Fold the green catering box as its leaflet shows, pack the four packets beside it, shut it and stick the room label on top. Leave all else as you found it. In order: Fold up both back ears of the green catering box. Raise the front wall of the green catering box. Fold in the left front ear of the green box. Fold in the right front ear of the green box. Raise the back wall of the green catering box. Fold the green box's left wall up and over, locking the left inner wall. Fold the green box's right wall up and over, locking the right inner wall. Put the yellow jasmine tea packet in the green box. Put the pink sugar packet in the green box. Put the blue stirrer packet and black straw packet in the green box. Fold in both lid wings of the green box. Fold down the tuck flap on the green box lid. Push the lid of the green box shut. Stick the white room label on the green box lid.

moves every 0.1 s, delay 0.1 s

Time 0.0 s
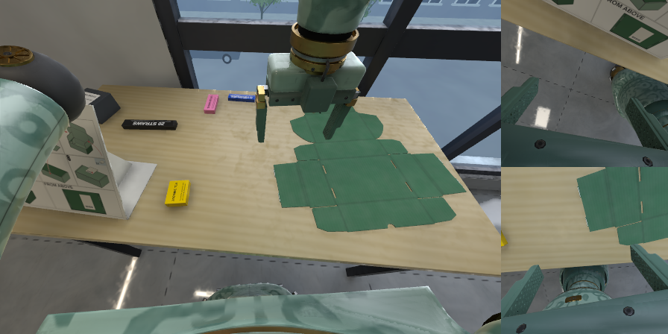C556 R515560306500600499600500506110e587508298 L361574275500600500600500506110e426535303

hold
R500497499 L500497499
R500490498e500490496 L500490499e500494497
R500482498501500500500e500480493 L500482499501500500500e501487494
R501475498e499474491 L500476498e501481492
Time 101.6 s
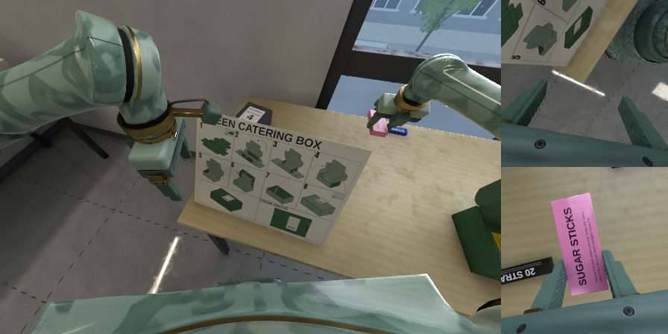C556 R600601358509594532596499473044e622552273 L460580298500600499503499400090e392545292

R513460451
R515464450499501501500
R517467449
R520470447
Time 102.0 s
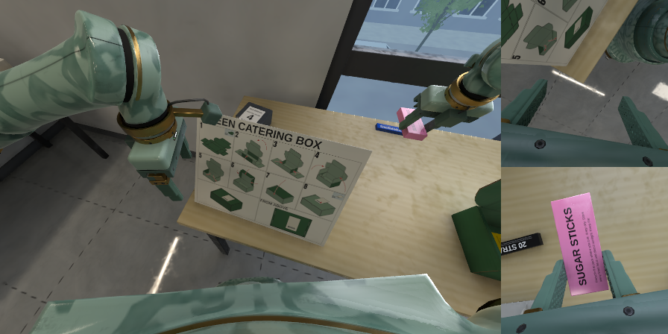C556 R606584337509594532596500473044e631541255 L460580298500600499503499400090e392545292

R522474445
R524478445e500476436
R526481445e493479437
R529486445499501500500e488485434
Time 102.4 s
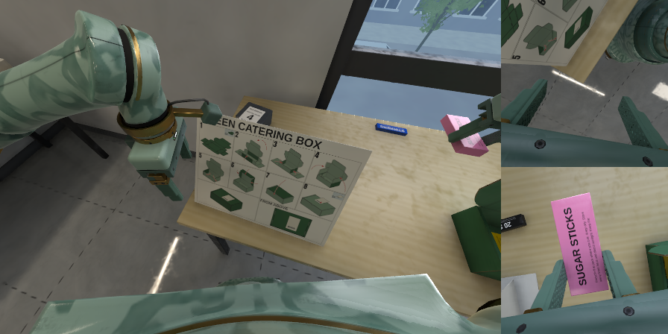C556 R615573315509594532596500472044e634530229 L460580298500600499503499400090e392545292

R531490445e483492437
R534494446e479498442
R537499447e477503448
R539505450499501500500e478509456
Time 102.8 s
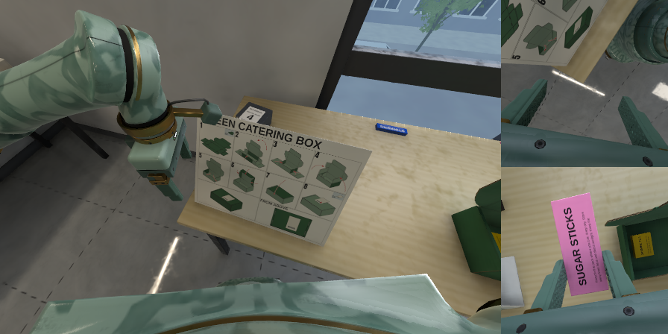C556 R628569292509594531596500472044e627526202 L460580298500600499503499400090e392545292

R541510453e480513465
R544516457e484517474
R546521461e489519483
R547525467499501500500e495521492
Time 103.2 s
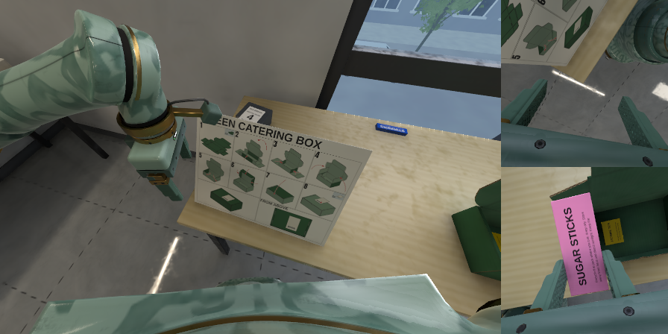C556 R646573272509594531596500471044e618532187 L460580298500600499503499400090e392545292

R548529473e501522501
R549534479e505522507
R549537485e509523514
R548539492e513521521
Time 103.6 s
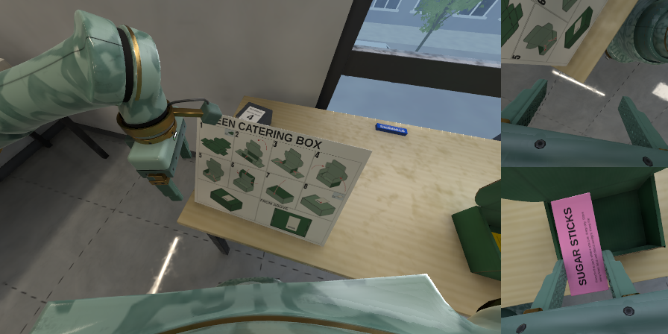C556 R667586260509595531596501471044e618541186 L460580298500600500503500400090e392545292

R547540497e516520528
R546541502499501499500e518518534
R542542505e516517539
R526539504
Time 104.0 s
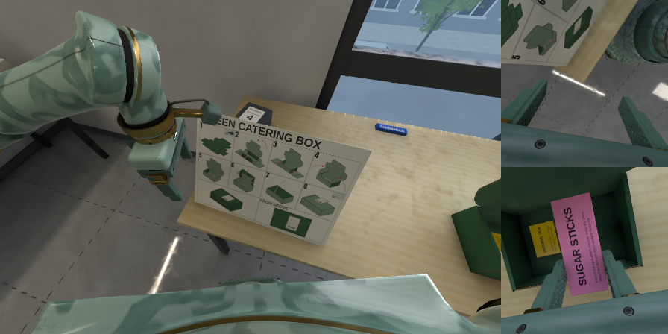C555 R687603259509595531595501470044e624550198 L460580298500600500503500400090e392545292

R509536500
R501535498
R500535500
R500535501500500500500
